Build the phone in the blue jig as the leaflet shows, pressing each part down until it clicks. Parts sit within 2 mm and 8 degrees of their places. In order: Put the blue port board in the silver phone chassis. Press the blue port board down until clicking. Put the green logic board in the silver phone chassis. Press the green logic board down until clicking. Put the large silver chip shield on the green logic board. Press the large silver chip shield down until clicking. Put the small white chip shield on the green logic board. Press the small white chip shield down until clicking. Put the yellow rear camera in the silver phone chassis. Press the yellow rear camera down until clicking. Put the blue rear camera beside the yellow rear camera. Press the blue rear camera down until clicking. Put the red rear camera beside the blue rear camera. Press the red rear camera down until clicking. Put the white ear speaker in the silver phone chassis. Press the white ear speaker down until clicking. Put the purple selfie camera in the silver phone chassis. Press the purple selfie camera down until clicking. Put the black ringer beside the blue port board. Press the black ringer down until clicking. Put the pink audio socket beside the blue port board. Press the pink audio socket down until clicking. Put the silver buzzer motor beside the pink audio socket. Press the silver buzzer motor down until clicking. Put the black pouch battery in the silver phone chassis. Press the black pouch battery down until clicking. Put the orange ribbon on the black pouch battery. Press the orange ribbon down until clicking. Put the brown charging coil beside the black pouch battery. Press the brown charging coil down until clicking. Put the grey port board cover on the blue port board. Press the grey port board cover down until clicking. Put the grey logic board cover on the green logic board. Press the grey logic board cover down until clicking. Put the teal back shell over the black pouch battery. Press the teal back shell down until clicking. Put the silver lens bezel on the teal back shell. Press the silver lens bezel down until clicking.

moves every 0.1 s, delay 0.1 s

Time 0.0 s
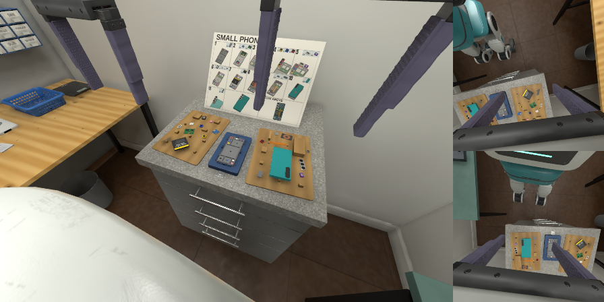C546 R531535299500600500411500545128e581481245 L445541329500600500411500545128e390493282 E527546

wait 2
L499500500
L498501501500499498500
L497501501501498497500
L496502502501498496500e494505495
L496503502501497496500e493505493
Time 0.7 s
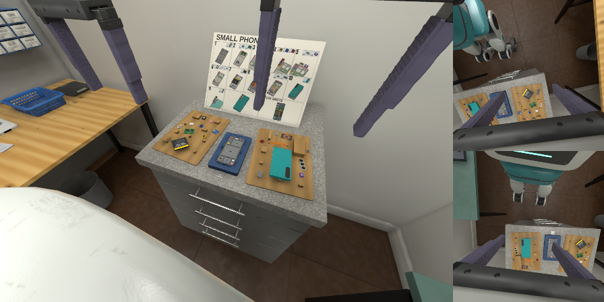C546 R531535299500600500411500545128e581481244 L444542329502600501410502543128e388494281 E527546

L496503502501497495500e491509494
L496504503501497493500e489514495
L496505504501496492500e488516495
L498506504501496492500e488517495
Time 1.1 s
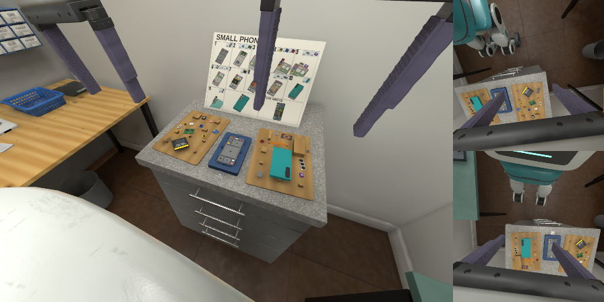C546 R531535299500600500411500545128e581481245 L442543330511599502409509539128e384499278 E527546

L500507503502497491500e488520496
L502508504501498491500e488523497
L505508505501498490500e490523499
L509508505501499489500e491525501
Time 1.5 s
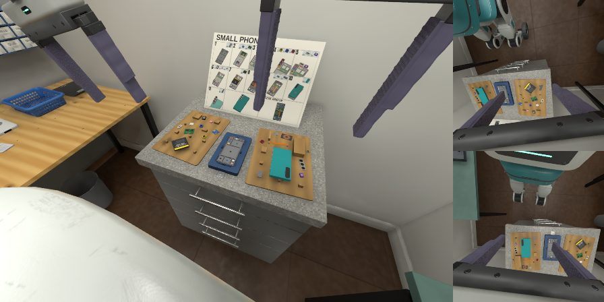C546 R531535299500600500411500545128e581481245 L442546332525597505409521535128e379508277 E527546

L514508505501500489500e492528503
L518508505501501489500e495527506
L521507504501502489500e497527508
L525506503500503489500e500527513
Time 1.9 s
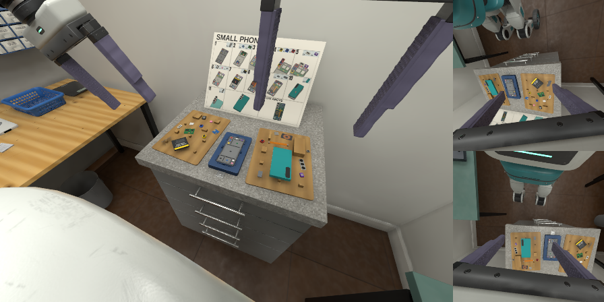C546 R531535299500600500411500545128e581481245 L448550334541591507414537535128e375520278 E527546

L528505502499503490500e504525518
L531504500498504491500e506522520
L532504498497505493500
L532504495496506495500e513517525
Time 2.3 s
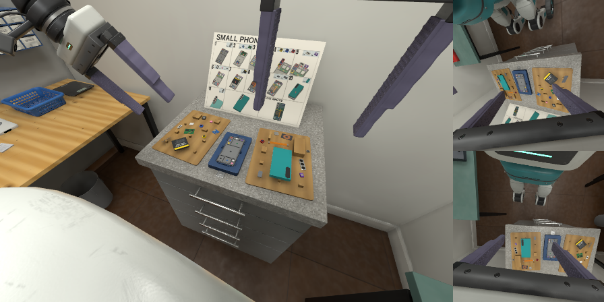C546 R531535299500600500411500545128e581481245 L461552335555583503423550539128e377531285 E527546

Re501499500 L532504493495506498500e516511526
Re501501500 L532504491494506500500e519505527
Re500502500 L532503488494506503500e523501530
Re500501500 L529504488495506506500e524496528
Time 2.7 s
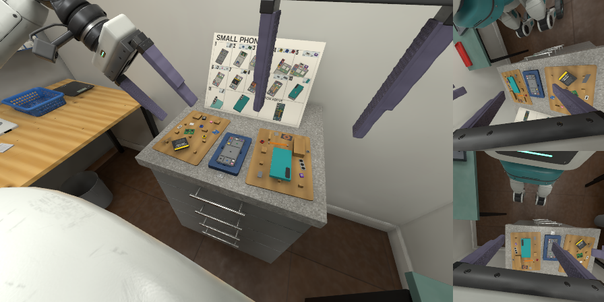C546 R531535299500600500410500545128e581481245 L475554333558581492428556542128e384537297 E527546

Re500500499 L524503488497506507500e524490525
L521502489498505509500e523485521
L518502490499504510500e525482520
L515501492501503511500e523479516
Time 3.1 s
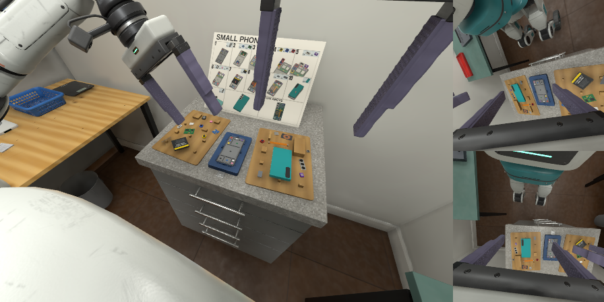C546 R531535299500600500411500545128e581481245 L486555327548586482426550545128e395532309 E527546

L511500493502502512500e522477513
L508499495503501512500e521476510
L505499497504500512500e518475506
L502499499505499511500e517475503
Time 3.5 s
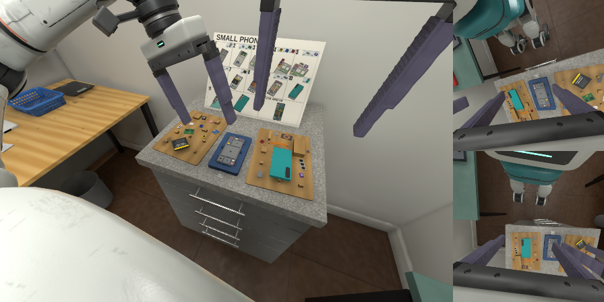C546 R531535299500600500411500545128e581481245 L491556324530594483420535549128e405522315 E527546

L500498500505499511500e515476501
L498497501505498510500e514477500
L497496503505497509500e512478498
L497497503505497508500e510481497
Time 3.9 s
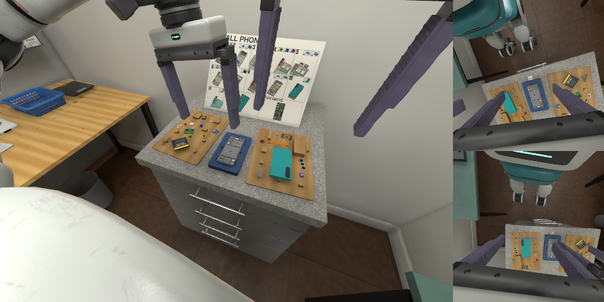C546 R531535299500600500410500545128e581481245 L491555324514599491414517549128e412511316 E527546

L497497503504498507500
L497496503504498506500e507487497
L497497503503498504500e504487495
L498498501502499503500
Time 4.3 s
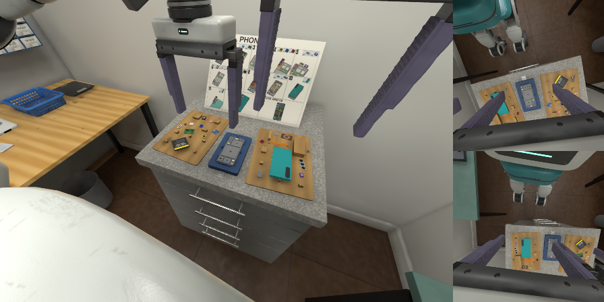C546 R531535299500600500411500545128e581481244 L490553325503600498411503546128e416504315 E527546

L499499501
hold
hold
hold
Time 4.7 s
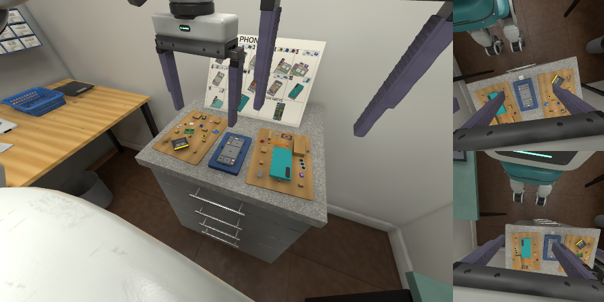C546 R531535299500600500411500545128e581481244 L490553326500600499411500545128e417502314 E527546

B500500501
B500500506
B500500514
B500500521
L499500500501499500500 B499500528
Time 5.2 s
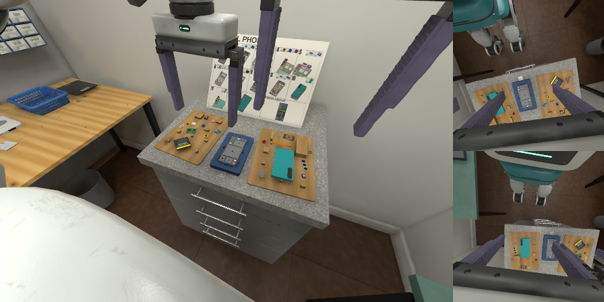C546 R531535299500600500411500545128e581481245 L489553326500600499411500545128e417502314 E527546

B499500536
R499500500 L499500499500500500500 B500500543
L499500500 B500500548
B499500554
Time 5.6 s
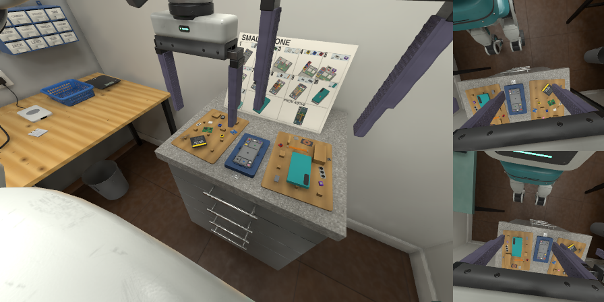C546 R531535299500600500411500545128e581481245 L489553326500600500410500544128e417502314 E527546

B499500560
B499500565
B499500568
R499500500 L499500500 B499500572
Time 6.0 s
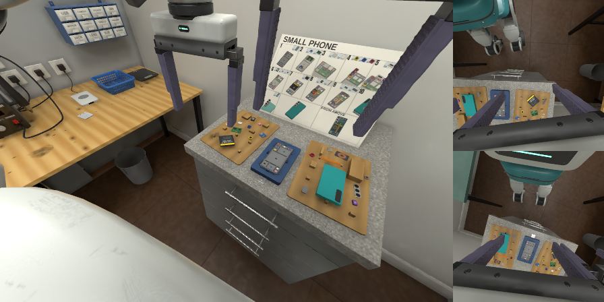C546 R530535299500600500411500545128e581481245 L489553326500600500410500545128e417502314 E527546

B499500576
B499500578
B499500579
B499500581
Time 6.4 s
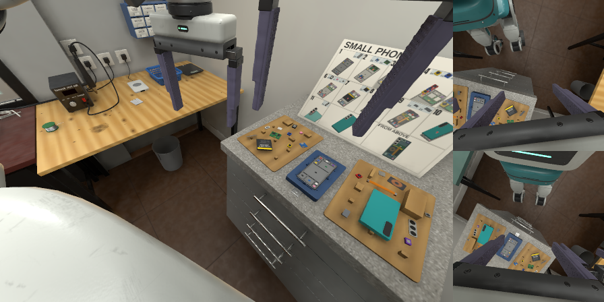C546 R530535299500600500411500545128e581481245 L489553326500600500410500545128e417502314 E527546

B499500581
B499500581
B499500580
B499499578
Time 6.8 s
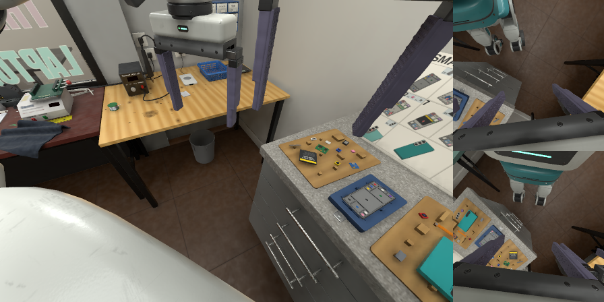C546 R530535299500600500411500545128e581481245 L489553326500600500410500545128e417502314 E527546

B499499575
B499500572
B499500569
B499500565
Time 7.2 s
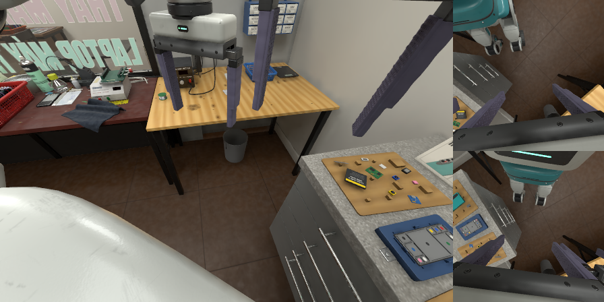C546 R530535299500600500411500545128e580481245 L489552326500600500410500545128e417502314 E527546

B499500560
R501500500 B500500554
L501500500 B500500548
B500500542
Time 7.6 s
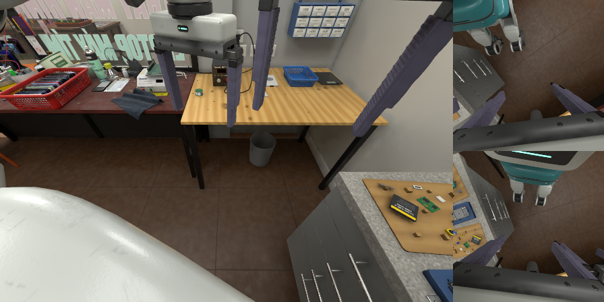C546 R530535299500600500410500545128e581481245 L489552326500600500410500545128e417502314 E527546

B499500536
B499500529
B500500521
R501500500 L501500500 B500500514
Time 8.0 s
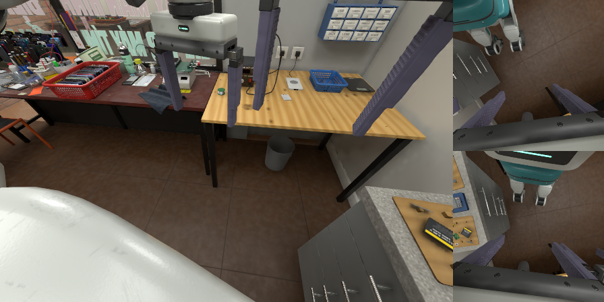C546 R530535299500600500411500545128e581481245 L489552326500600500410500545128e417502314 E527546

hold
B506500502
B519500501
B535500502
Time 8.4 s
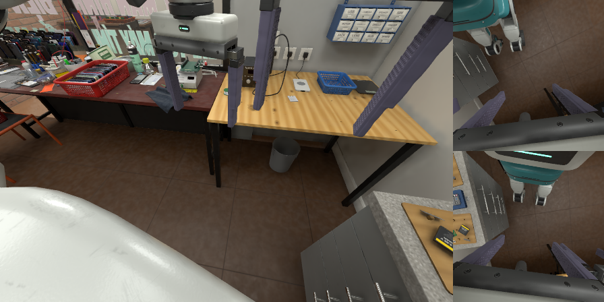C546 R531535299500600500411500545128e581481245 L489552326500600500410500545128e417502315 E527546

B546500503
B551500504
B548500504
B539501503
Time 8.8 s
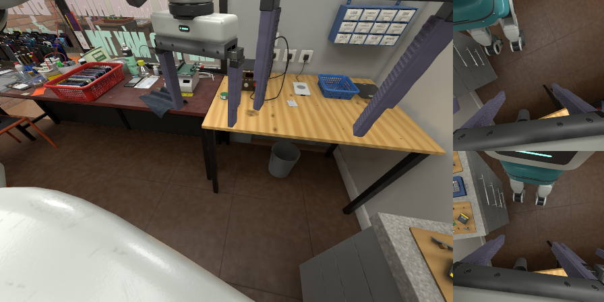C546 R531535299500600500411500545128e581481244 L489553326500600500410500545128e417502314 E527546

B525501502
hold
R499499497 B500499495
B499499488
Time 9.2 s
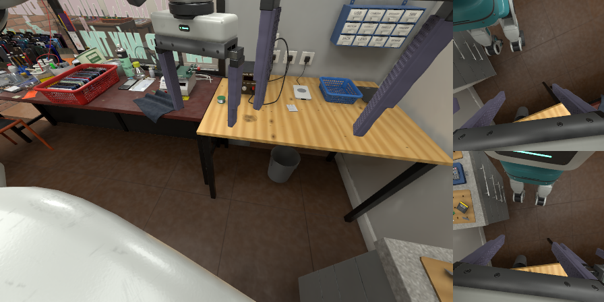C547 R531535299500600499411500545128e581481244 L489553326500600499410500545128e417502313 E527546

B500500480
L502501502 B501500472
B503500464
R501499499 B503500457
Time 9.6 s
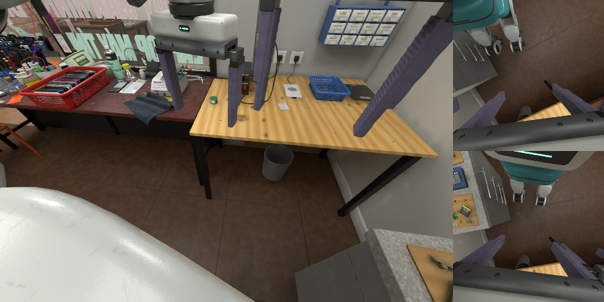C546 R531535299500600500411500545128e581481244 L490553326500600500410500545128e418502314 E527546

B503500451
B504500445
B504500440
R501500500 L501500500 B504500435
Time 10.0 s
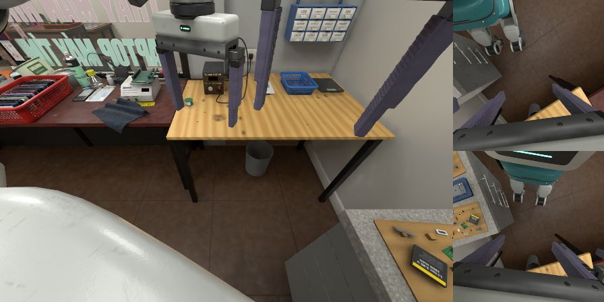C546 R531535299500600500411500545128e581481245 L490552326500600500410500545128e418502314 E527546

B504500430
B504500426
B504500423
B504499421
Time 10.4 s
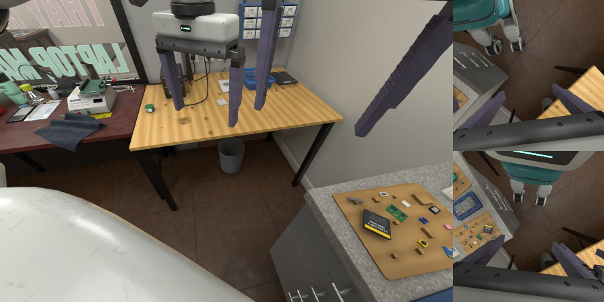C546 R531535299500600500411500545128e581481244 L490552326500600500410500545128e418502314 E527546

B505499420
B505500420
B505500420
L500500500 B504500420
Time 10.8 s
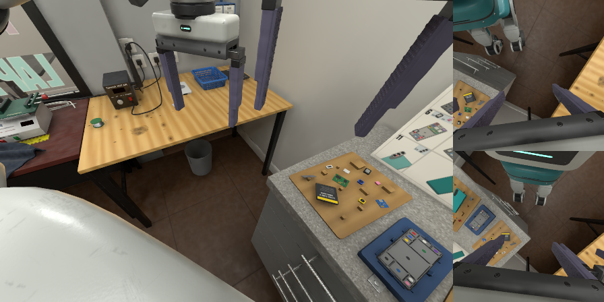C546 R531535299500600500411500545128e581481244 L490552326500600500410500545128e418502314 E527546

B504499422
B504499425
B504500429
B504500433
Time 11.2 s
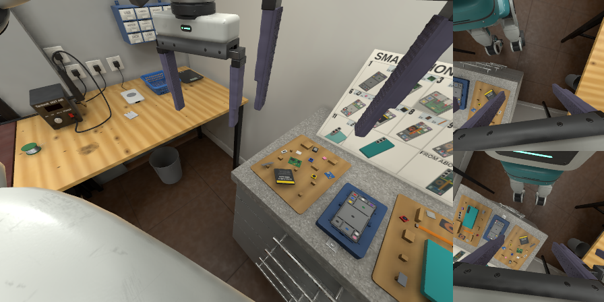C546 R531535299500600500411500545128e581481244 L490552326500600500410500545128e418502314 E527546

L499500500 B504500437
B503500442
B503500448
B503500455
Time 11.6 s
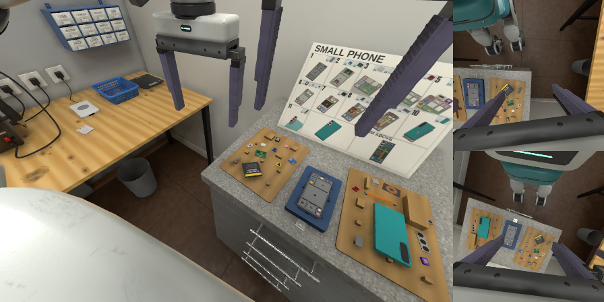C546 R531535299500600500411500545128e581481244 L490553326500600500410500545128e418502314 E527546

L499500500 B502500462
B501500469
R499500500 B501500477
B501500485
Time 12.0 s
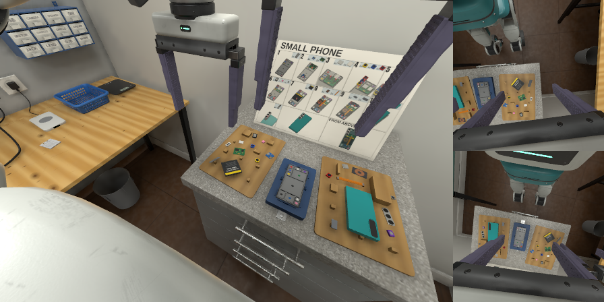C546 R531535299500600500411500545128e581481244 L490553326500600500410500545128e417502314 E527546

L499500501 B501500492
L499500500
R499500500
hold
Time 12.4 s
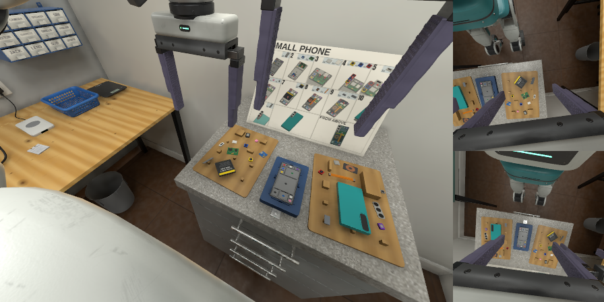C546 R531535299500600500411500545128e581481244 L489552326500600500410500545128e417502314 E527546

hold
hold
E490498
E465492
E434484
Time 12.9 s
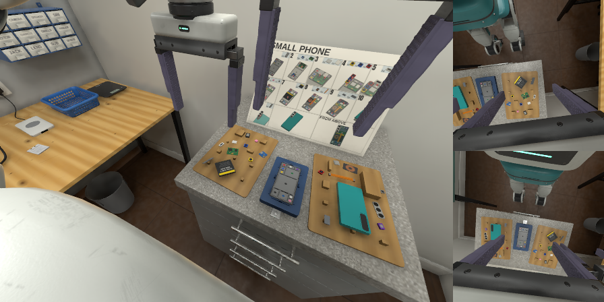C546 R530535299500600500410500544128e581481245 L489552326500600500410500544128e417502313 E526546

E413479
E412478
E432484
hold
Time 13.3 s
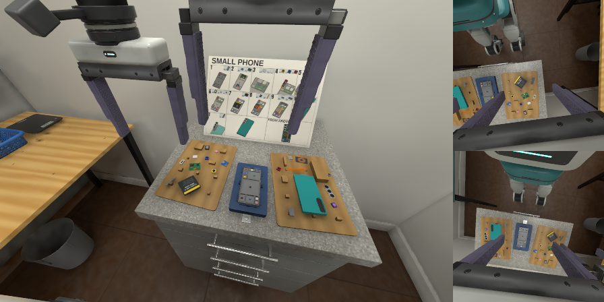C542 R506537303500600500401500513128e571483268 L459554316500600500401500513128e394504281 E508542

hold
hold
hold
hold
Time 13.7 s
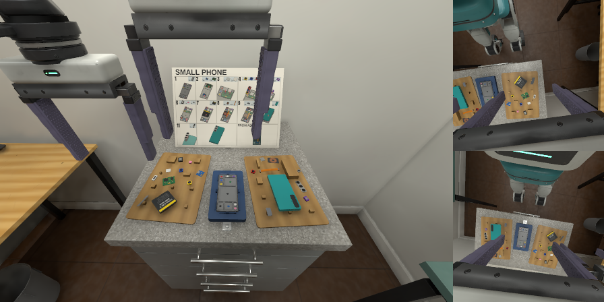C540 R496537303500600500400500500128e565484277 L447555309500600500400500500128e388504266 E500540

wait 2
R513508507 L502505505
R526518514 L505511511
R537524520 L508515517
R542527522e536514505 L508517519
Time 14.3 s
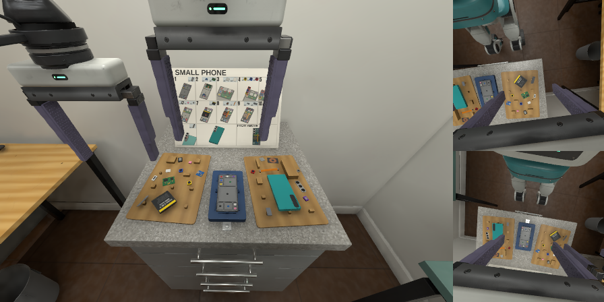C540 R502541306500600500400500500128e571486279 L448557311500600500400500500128e389505268 E500540

R543529523e535515503 L508520521
R543529523e533517502 L509521522
R544529524e532519501 L510523522500501500500
R543530523500501500500e529519500 L509524521
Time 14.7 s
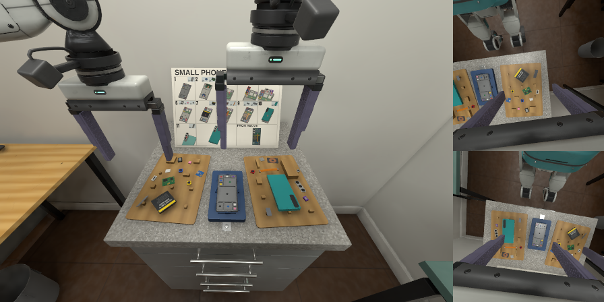C540 R520554316500600500400500500128e587493280 L452566320500600499400500500128e394507274 E500540

R540534521 L508524518
R537538520 L506523516
R533539518 L505520513
R529536516 L504516510
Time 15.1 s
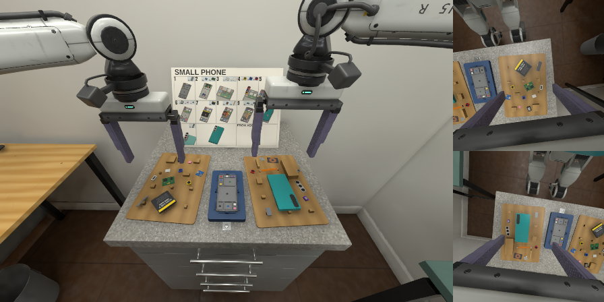C540 R539569326499600499400499500128e599502281 L455576328500600499400500500128e398511280 E500540

R522528512 L503512507
R515519508 L502509504
R507509503e502500499
R502502501e499496499 L500501501
